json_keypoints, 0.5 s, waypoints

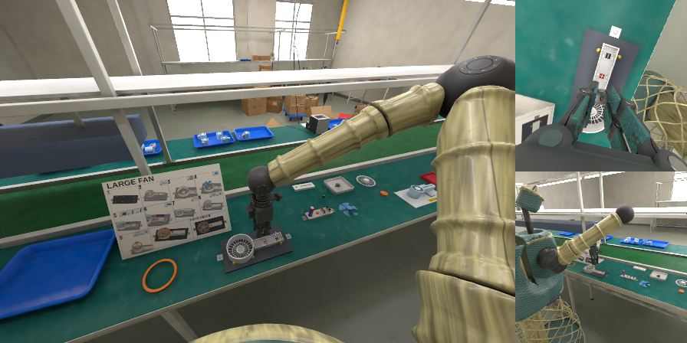R 523 -101 113, 1 -1 -100, -99 -14 0, 20. Head -10 36. Camera 137 -16 658, 80 -15 -58, -18 -98 0
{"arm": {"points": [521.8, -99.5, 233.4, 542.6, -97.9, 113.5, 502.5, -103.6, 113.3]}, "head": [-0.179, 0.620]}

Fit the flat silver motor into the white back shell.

{"arm": {"points": [513.6, -16.3, 188.4, 530.3, -14.2, 68.5, 498.4, -18.7, 68.3]}, "head": [-0.177, 0.620]}
